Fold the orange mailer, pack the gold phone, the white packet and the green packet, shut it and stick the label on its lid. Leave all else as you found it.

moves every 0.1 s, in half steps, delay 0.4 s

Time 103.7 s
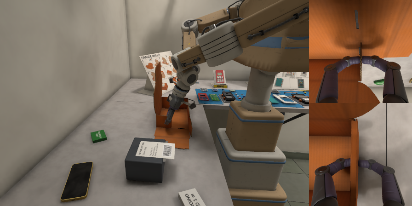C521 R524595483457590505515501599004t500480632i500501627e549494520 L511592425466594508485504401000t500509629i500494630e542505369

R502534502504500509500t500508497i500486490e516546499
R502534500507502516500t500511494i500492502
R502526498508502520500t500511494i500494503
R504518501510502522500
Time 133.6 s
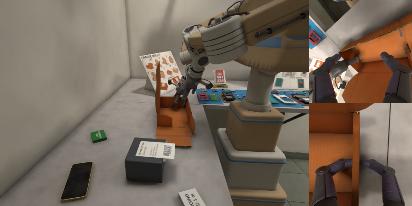C521 R522597483457590504510501600004t500483630i500503630e553502527 L538571447494589545442534426096t500557646i500444647e542502362

Rt500513491i500482487 L498558498500500502500
L498572498
L498570500
L500566498e515528505
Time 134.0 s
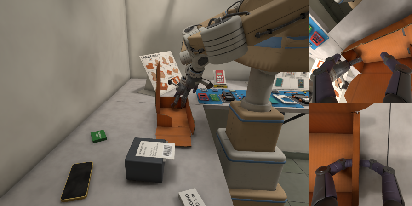C521 R522597483457590504510501600004t500483630i500503630e553502527 L539571447496589546441535427096t500557646i500444647e542502362

L505558497
L500534500498488498500
L497516506495476495500
L497514507498474491500
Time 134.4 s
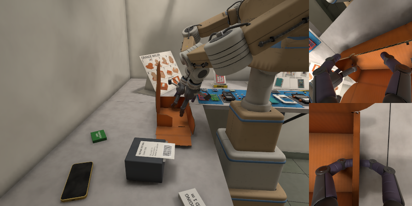C521 R522597483457590504510501600004t500483630i500503630e553502527 L538585447496589546441535427096t500557646i500444647e546510362

L497512507500474490500t500504500
L495512505500476488500
L495510505502476488500t500505500
L497510504504482491500t500506501
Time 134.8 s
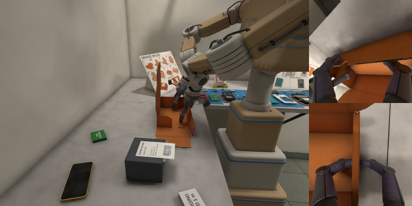C521 R522597483457590504510500600004t500483630i500504630e553502527 L537591448492590543447532422094t500554646i500444647e547513365

L500510502505490493500i500501501
L502508498507504497500t500507501
L507504495508516501500i500501501
L509502494510522502500t500508500
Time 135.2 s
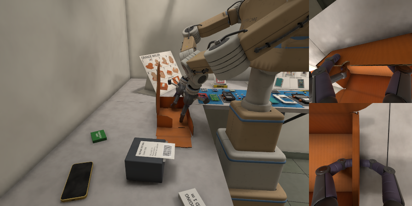C521 R521597484456590504510500599004t500483630i500504630e553502527 L535592449489591539459532414095t500554645i500443646e547514368

L508500491510522502500
L508498491508520501500
L508490491506518501500i500500499
L507462495506512501500t500504499
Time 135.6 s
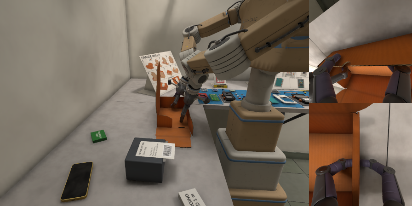C521 R522597484457590504510500600004t500483630i500504630e553502527 L536591449490591540454532417095t500555647i500443647e547513367

L504428499t500500499
L504404499t500496500i500499500e472446495
L502404500t500491500i500507500
L491440492496494499500t500486500i500513499
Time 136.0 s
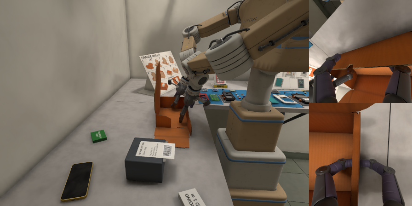C521 R522597483457590504510501600004t500483630i500504630e553502527 L538590447495589545442533426100t500561647i500444647e547512363

L481480484494488501500
L477500479491484502500t500493500i500513492
L477504479491484504500t500496500i500514485
L479504482491484504500t500496498i500512486
